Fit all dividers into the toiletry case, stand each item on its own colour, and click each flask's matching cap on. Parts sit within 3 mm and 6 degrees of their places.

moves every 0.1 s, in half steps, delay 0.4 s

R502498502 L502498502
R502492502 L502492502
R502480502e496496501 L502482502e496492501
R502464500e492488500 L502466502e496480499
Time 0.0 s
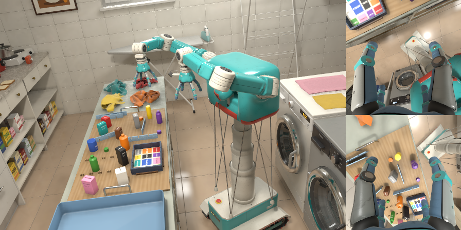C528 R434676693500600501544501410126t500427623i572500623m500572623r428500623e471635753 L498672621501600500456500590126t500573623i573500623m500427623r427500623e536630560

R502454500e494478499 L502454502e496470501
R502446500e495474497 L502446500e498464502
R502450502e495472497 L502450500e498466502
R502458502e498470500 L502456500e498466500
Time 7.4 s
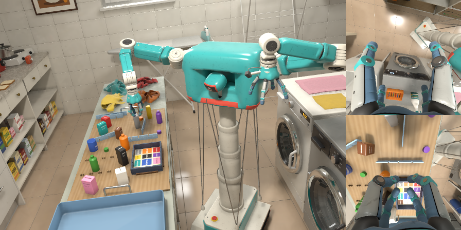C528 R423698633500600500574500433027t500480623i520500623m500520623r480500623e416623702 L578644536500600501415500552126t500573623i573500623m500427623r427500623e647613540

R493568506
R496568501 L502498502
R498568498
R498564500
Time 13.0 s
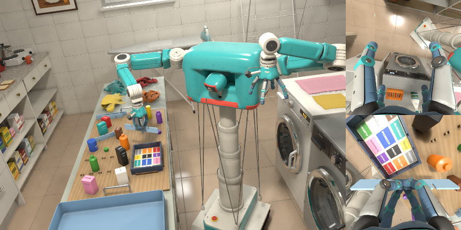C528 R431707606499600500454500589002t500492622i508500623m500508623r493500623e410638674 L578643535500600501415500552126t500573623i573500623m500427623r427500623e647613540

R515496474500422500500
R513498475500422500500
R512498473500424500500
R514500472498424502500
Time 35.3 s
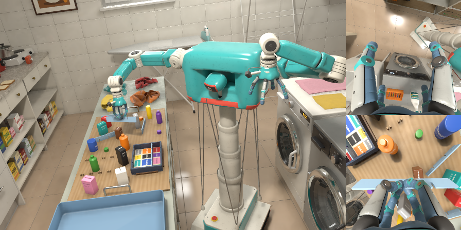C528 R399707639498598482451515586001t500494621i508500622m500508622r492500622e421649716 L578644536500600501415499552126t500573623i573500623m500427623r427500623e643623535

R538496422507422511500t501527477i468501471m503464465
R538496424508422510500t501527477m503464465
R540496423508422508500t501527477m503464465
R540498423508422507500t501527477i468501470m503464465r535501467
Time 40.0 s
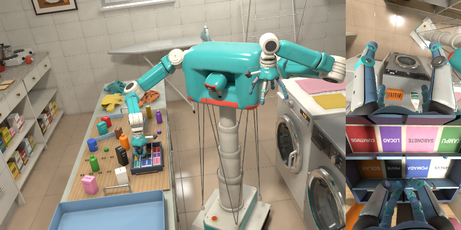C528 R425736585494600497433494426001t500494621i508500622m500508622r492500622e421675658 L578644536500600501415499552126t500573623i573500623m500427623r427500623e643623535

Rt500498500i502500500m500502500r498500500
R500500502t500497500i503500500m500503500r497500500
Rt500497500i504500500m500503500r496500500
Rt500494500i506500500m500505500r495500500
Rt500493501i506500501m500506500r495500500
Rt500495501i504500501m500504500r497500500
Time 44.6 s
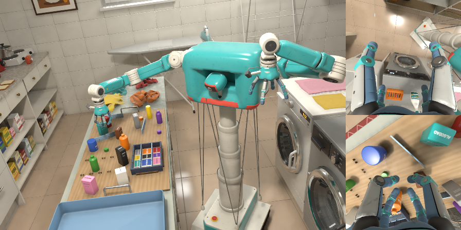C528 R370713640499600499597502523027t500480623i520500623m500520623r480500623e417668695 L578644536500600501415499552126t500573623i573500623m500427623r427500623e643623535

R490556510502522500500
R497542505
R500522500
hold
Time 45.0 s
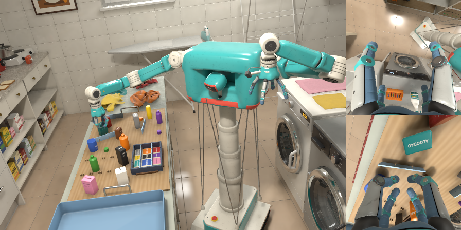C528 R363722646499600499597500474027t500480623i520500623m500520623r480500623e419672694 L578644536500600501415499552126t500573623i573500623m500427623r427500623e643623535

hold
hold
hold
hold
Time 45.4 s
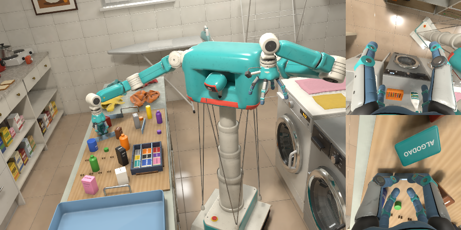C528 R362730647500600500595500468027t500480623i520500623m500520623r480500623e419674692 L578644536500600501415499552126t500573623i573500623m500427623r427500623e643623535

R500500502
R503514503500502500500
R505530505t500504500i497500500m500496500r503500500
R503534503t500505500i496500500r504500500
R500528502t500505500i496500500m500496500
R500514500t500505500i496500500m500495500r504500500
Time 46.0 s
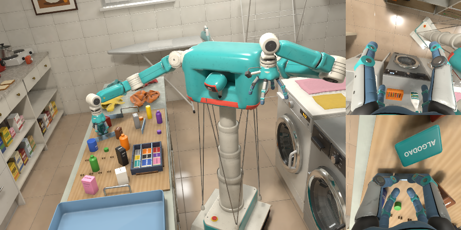C528 R362731647499600499595500468027t500480623i520500623m500520623r480500623e420675692 L578644536500600501415499552126t500573623i573500623m500427623r427500623e643623535

Rt500505500i496500500m500495500r504500500
R500498502t500505500i495500500m500495500r504500500
Rt500505500i495500500m500495500r504500500
Rt500505500i495500500m500495500r504500500
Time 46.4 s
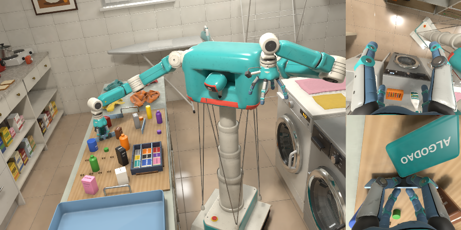C528 R362738648500600500595500468017t500485623i516500623m500516623r483500623e420677691 L578644536500600501415499552126t500573623i573500623m500427623r427500623e643623535

Rt500501500i495500500m500499500r504500500
R502494500i495500500m500500499r499500500
R502474500t500508496i491500495m500489494r509500495
R502446500t500520488i477500483m500473483r524500484
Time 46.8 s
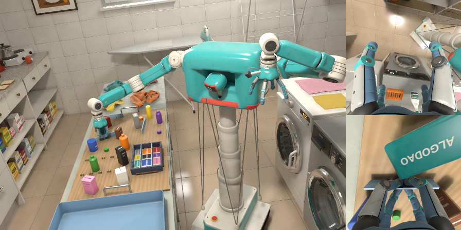C528 R362738648500600499595500468007t500491624i511500623m500511624r488500623e421677691 L578644536500600501415499552126t500573623i573500623m500427623r427500623e643623535

R507420496498492500500t500527479i466500468m500463468r535500470
R516406490498482500500t500528476i465500465m500462464r536500466e492472520
R532408479500466500500t500527477r535500467
R548418467500448502500
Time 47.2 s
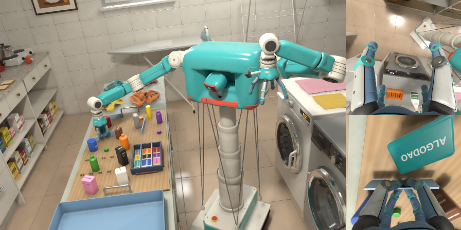C528 R362732647499600500595500468003t500493623i508500623m500509623r490500622e420675692 L578644536500600501415500552126t500573623i573500623m500427623r427500623e643623535

R558442458500436502500
R564464455502430500500
R567482452502426500500e493486497
R567492450500426500500e493486495
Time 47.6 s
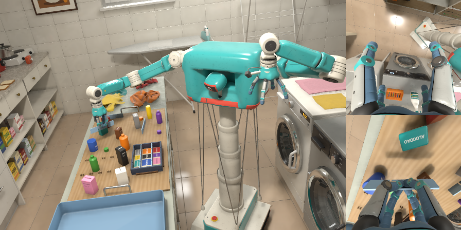C528 R369713643498600499600501493002t500494622i508500622m500509623r491500622e418669697 L578644536500600501415500552126t500573623i573500623m500427623r427500623e643623535

R567498452500426500500
R567498452500426500500
R567498452500426500500
R567498452500428500500
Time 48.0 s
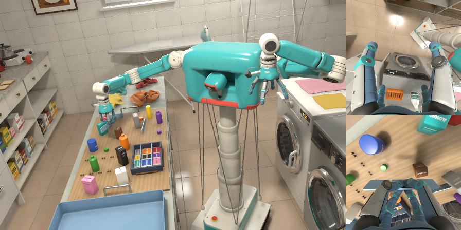C528 R383709632498600500589502546002t500494622i508500622m500509623r491500622e417666696 L578644536500600501415500552126t500573623i573500623m500427623r427500623e643623535

R567498452500428500500
R565496453500426500500
R565496453500426500500e493492461
R567498452500426500500e494494456
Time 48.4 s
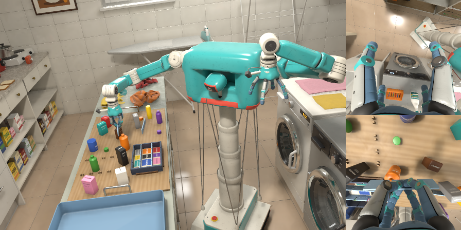C528 R398709622498600500550501586002t500494622i508500622m500509623r491500622e416666691 L578644536500600501415500552126t500573623i573500623m500427623r427500623e643623535

R567500452500426500500
R568504454500428500500
R564510455500432500500
R556518459500436500500
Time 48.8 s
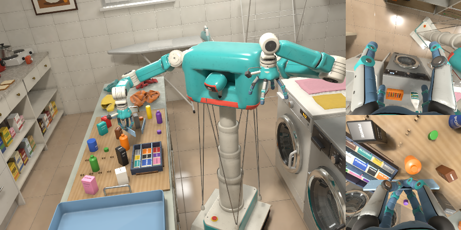C528 R412709611498600500496500600002t500494622i508500622m500509623r491500622e415666683 L578644536500600501415499552126t500573623i573500623m500427623r427500623e643623535

R546528467500448500500
R536536476500462500500
R525542484500472500500
R516546490500482500500
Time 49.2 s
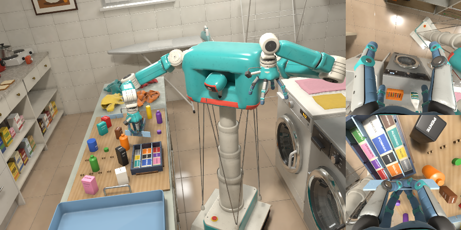C528 R426712601498600499447499585002t500494622i508500622m500509623r491500622e416669672 L578644536500600501415499552126t500573623i573500623m500427623r427500623e643623535

R509544496500490500500
R504536499
R500520502
R500504502
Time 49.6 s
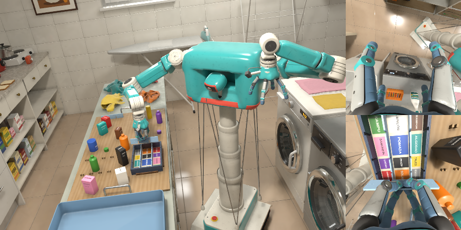C528 R432722596498600500429499570002t500494622i508500622m500509623r491500622e418673667 L578644536500600501415499552126t500573623i573500623m500427623r427500623e643623535

hold
hold
hold
hold
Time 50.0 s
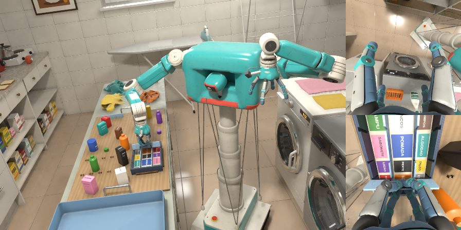C528 R432727596498600500428499569002t500494622i508500622m500509623r491500622e419675667 L578644536500600501415499552126t500573623i573500623m500427623r427500623e643623535

R500498502501500504500
R500498502501500506500
R502498500503498505500
R502500500503498505500t500526479i465501465r535501468
R502502500501500506500
R502504502501500504500
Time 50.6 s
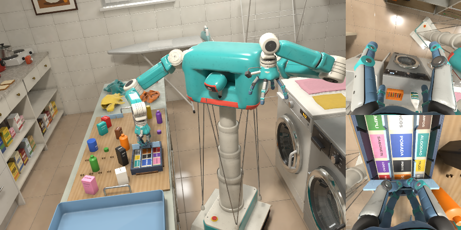C528 R432727596496600500428497569002t500494622i508500622m500509623r491500622e419675667 L578644536500600501415499552126t500573623i573500623m500427623r427500623e643623535

R502504502
R502504502
R502504502
R504504501500500498500
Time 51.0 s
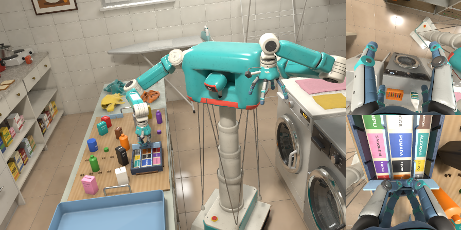C528 R432728596492600502427493568002t500494622i508500622m500509623r491500622e419675665 L578644536500600501415499552126t500573623i573500623m500427623r427500623e643623535

R502504502499500496500
R500504500501500494500
R500506500501500494500
R500506500501500494500
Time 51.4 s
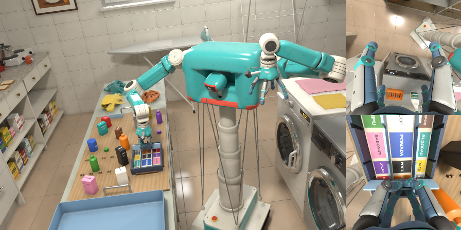C528 R433729596493600502427493568002t500494622i508500622m500509623r491500622e420676665 L578644536500600501415499552126t500573623i573500623m500427623r427500623e643623535

R498508502
R500508502
R500508502i465501464m499463464r535501468
R500508502
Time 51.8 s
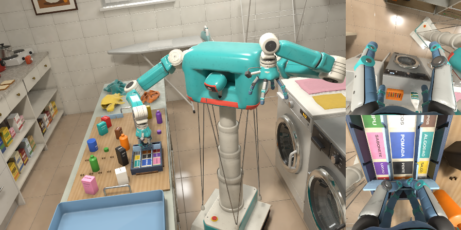C528 R432731596497600502427496568002t500494622i508500622m500509623r491500622e420677666 L578644536500600501415499552126t500573623i573500623m500427623r427500623e643623535

R500510502
R500510500
R500508500
R500508502
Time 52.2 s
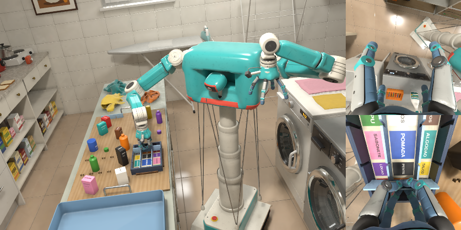C528 R432734596498600503427497568002t500494622i508500622m500509623r491500622e420677666 L578644536500600501415499552126t500573623i573500623m500427623r427500623e643623535

R500508502
R500504502
hold
hold
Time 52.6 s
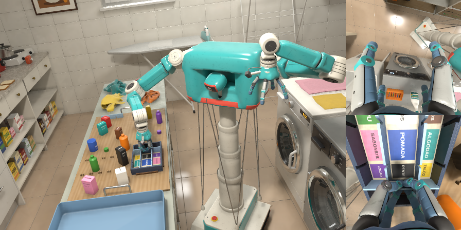C528 R432736596498600503427497568002t500494622i508500622m500509623r491500622e421678666 L578644536500600501415499552126t500573623i573500623m500427623r427500623e643623535

Rt500517489i475501481m499474481r524501483
Rt500503499i495500498m500495498r505500498
Rt500499500i501500500m500501500r499500500
Rt500498500i503500500m500502500r498500500
Rt500497499i503500499m500503499r497500499
Rt500494500i506500500m500505500r494500500
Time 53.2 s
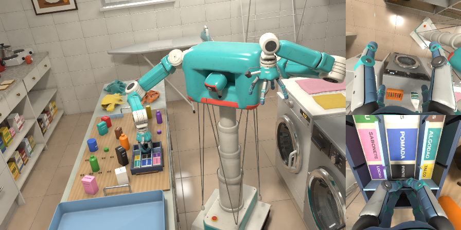C528 R432737596498600503427497568002t500493623i508500622m500509623r491500622e421679666 L578644536500600501415499552126t500573623i573500623m500427623r427500623e643623535

Rt500493500i507500501m500506500r493500501
Rt500494500i505500501
Rt500497500m500502500r498500501
hold
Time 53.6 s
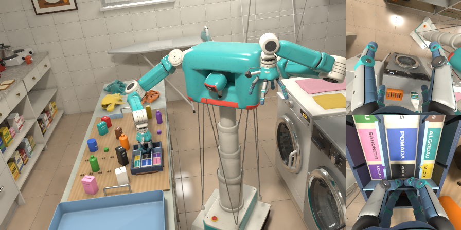C528 R432737596498600503427497568011t500489623i512500622m500513623r487500622e421679666 L578644536500600501415499552126t500573623i573500623m500427623r427500623e643623535

Rr498500501
hold
Rt500501500i502500500
Rr497500501
R500488502
R499464504i503500501
R491442516t500496500i505500500m500504500r495500500e485478518
R475430543i504500500r497500500e479468544
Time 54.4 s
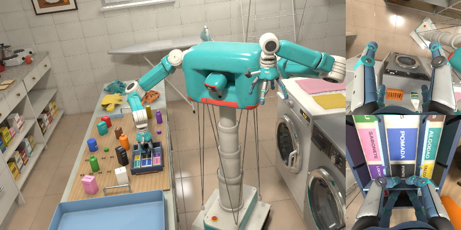C528 R432737596498600503427497568020t500483623i515500623m500516623r484500623e421679666 L578644536500600501415499552126t500573623i573500623m500427623r427500623e643623535

R462436568r499500500
R453454582498500498500
R448472589
R447484592
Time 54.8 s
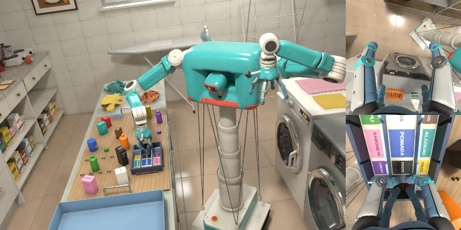C528 R431729599498600502427497568023t500482623i519500623m500518623r480500623e418674670 L578644535500600501415499552126t500573623i573500623m500427623r427500623e643623535

R447492594
R445496594
R445496594
R445498594498500500500
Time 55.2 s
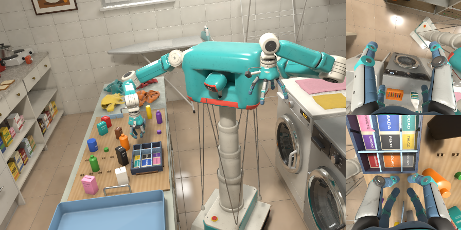C528 R420720617498600501427498568027t500480623i521500623m500520623r480500623e415663691 L578644536500600501415499552126t500573623i573500623m500427623r427500623e643623535

R445498594
R445498594
R445498594
R447498594500500498500
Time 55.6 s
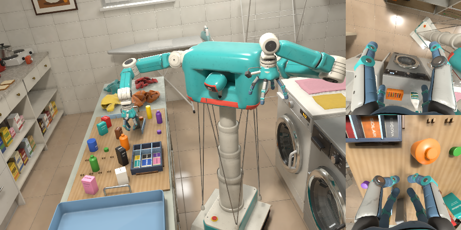C528 R408719637499600501427498568027t500480623i521500623m500520623r480500623e417648709 L578644536500600501415499552126t500573623i573500623m500427623r427500623e643623535

R447498594
R445498594
R445498594
R443498595498498502500
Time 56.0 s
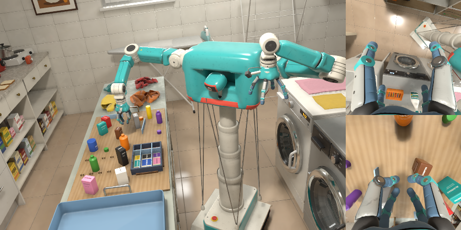C528 R396719658499600500426499568027t500480623i521500623m500520623r480500623e422628716 L578644536500600501415499552126t500573623i573500623m500427623r427500623e643623535

R443498595
R445500594
R449504593
R451510591500500498500
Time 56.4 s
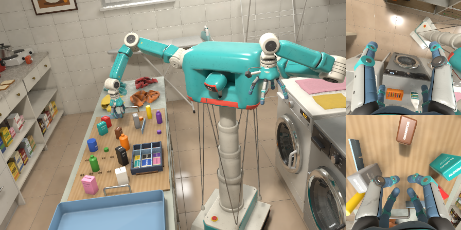C528 R384720678500600500426500568027t500480623i521500623m500520623r480500623e424615713 L578644536500600501415499552126t500573623i573500623m500427623r427500623e643623535

R453516584
R461524572500498500500
R471530556
R483536533
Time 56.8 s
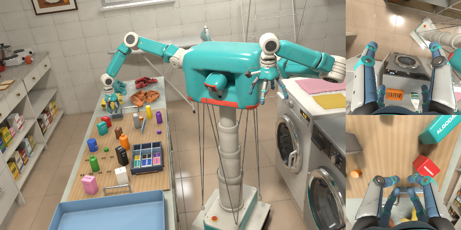C528 R372720698499600499426500567027t500480623i521500623m500520623r480500623e424620716 L578644536500600501415499552126t500573623i573500623m500427623r427500623e643623535

R493532514
R499516504
hold
hold
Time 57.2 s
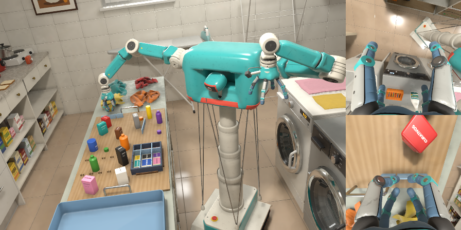C528 R364726713500600498426501567027t500480623i521500623m500520623r480500623e423633720 L578644536500600501415499552126t500573623i573500623m500427623r427500623e643623535

hold
R500498500
R500500500
R500514498
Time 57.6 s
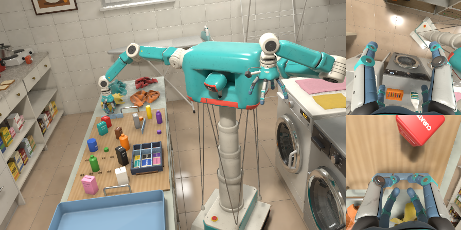C528 R364730713500600499426501567027t500480623i521500623m500520623r480500623e423636721 L578644536500600501415499552126t500573623i573500623m500427623r427500623e643623535

R499530496502500500500t500504500i496500500m500496500r505500500
R499536496t500505500
R502530500t500505500i496500500m500496500r506500500
R502516502t500505500i495500500m500495500r506500500
R500504500t500505500i495500500m500495500r506500499
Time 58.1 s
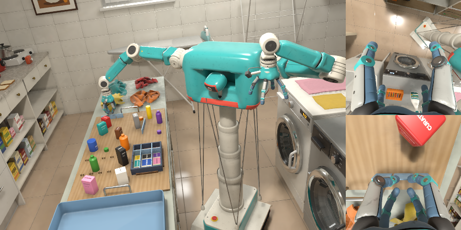C528 R364732713500600499426500567027t500480623i521500623m500520623r480500623e423639721 L578644536500600501415499552126t500573623i573500623m500427623r427500623e643623535

Rt500505500i495500500m500495500r506500499
Rt500505500i495500500m500495500r506500500
Rt500499500i495500500m500495500r501500500
Rt500499500i495500500m500495500r499500500
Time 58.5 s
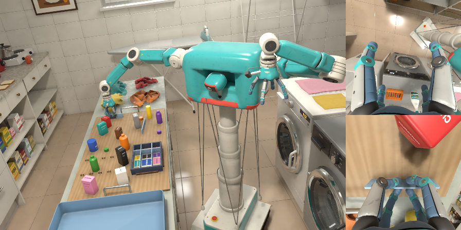C528 R363738713500600500426500567015t500487623i516500623m500515623r487500624e423644720 L578644536500600501415499552126t500573623i573500623m500427623r427500623e643623535

Rt500503499i498500499m500498499r504500498
Rt500515492i483500489m500483489r520500488e504512507
Rt500524483i470500475m500470475r533500474e509520514
Rt500529477i464500465m500463464r539500463e510526516
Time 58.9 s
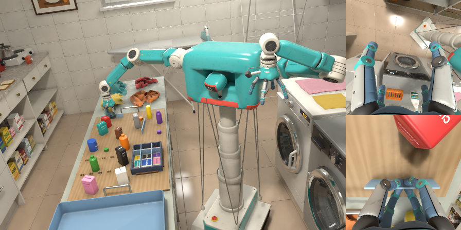C528 R363738713500600500426500567009t500489624i511500624m500511624r489500624e423644720 L578644536500600501415499552126t500573623i573500623m500427623r427500623e643623535

Rt500527478m500465466r537500464e512526516
Re511524514
R502498500e509528512
R502498500500500498500e515530511
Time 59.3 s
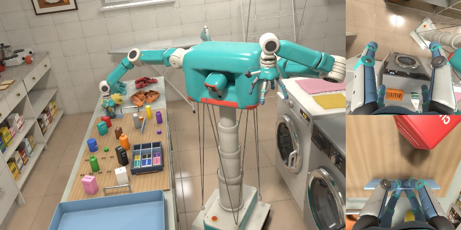C528 R363738713500600500425500567003t500492622i508500622m500508622r492500623e425647723 L578644536500600501415499552126t500573623i573500623m500427623r427500623e643623535

Re514534509
Re516536509
Re516536507
Re513530503
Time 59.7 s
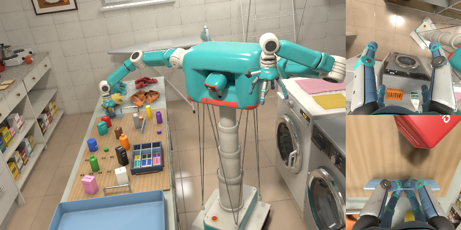C528 R363738713500600500425500567002t500493622i508500622m500508622r492500622e427653726 L578644536500600501415499552126t500573623i573500623m500427623r427500623e643623535

hold
hold
R500498500
hold
